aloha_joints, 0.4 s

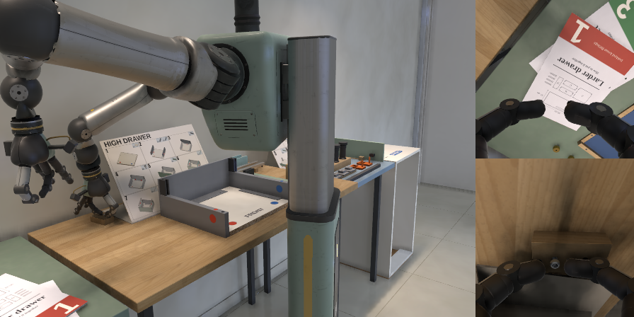R joints 86 -6 -122 52 -72 12 158, 592 -50 26, -3 -19 -98, 99 -13 0, 16, tips 0 -18 129, 23 103 129, 0 16 131, -23 103 129. L joints 130 66 -126 122 -82 13 67, 431 361 239, 1 -1 -100, -27 96 -1, 16, tips 0 18 129, 23 -103 129, 0 -16 130, -23 -103 129. Torso joints 754. Base. Camera -246 1009 521, 31 -92 -24, -95 -31 -4
[2.261, 1.158, -2.202, 2.129, -1.433, 0.219, 1.177, 0.13, 0.000, 0.018, 0.129, 0.023, -0.103, 0.129, 0.000, -0.016, 0.130, -0.023, -0.103, 0.129, 1.507, -0.100, -2.137, 0.912, -1.259, 0.210, 2.759, 0.13, 0.000, -0.018, 0.129, 0.023, 0.103, 0.129, 0.000, 0.016, 0.131, -0.023, 0.103, 0.129, 0.754, 0.000, 0.000, 0.000]

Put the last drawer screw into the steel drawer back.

[2.261, 1.158, -2.202, 2.129, -1.432, 0.219, 1.177, 0.13, 0.000, 0.018, 0.129, 0.023, -0.103, 0.129, 0.000, -0.016, 0.130, -0.023, -0.103, 0.129, 1.507, -0.100, -2.137, 0.913, -1.258, 0.210, 2.759, 0.05, 0.000, -0.013, 0.129, 0.023, 0.103, 0.129, 0.000, 0.011, 0.131, -0.023, 0.103, 0.129, 0.754, 0.000, 0.000, 0.000]
